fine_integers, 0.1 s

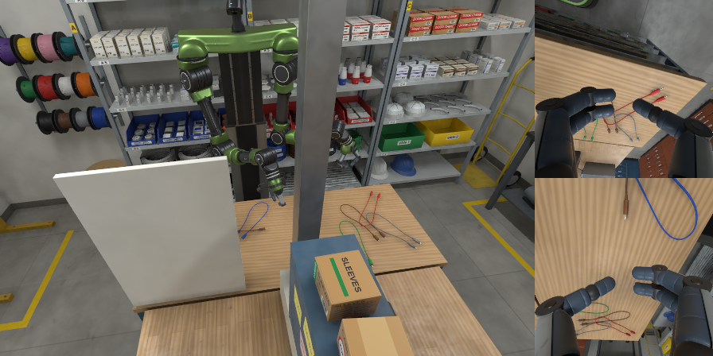R 530 96 172, -5 11 -99, -97 -25 2, 21, tips 0 -19 130, 12 18 130, -12 19 131. L 303 519 152, 22 4 -97, -17 99 0, 21, tips 0 20 130, 12 -18 130, -12 -19 130. Base. Camera 1507 -64 1113, -78 9 -63, 14 99 -3
53014,9615,17220,-24330,18838,1650,2080,0,-1936,12982,1151,1827,13039,-1152,1881,13059,30288,51896,15220,-2475,29028,304,2102,0,1955,12985,1152,-1821,13037,-1151,-1895,13049,0,0,0

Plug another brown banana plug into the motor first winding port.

53012,9741,17205,-24333,18842,1649,2131,0,-1930,12988,1151,1819,13047,-1152,1973,13115,30285,52030,15152,-2474,29028,312,2098,0,1950,12991,1151,-1809,13045,-1151,-1937,13091,4,-529,-2
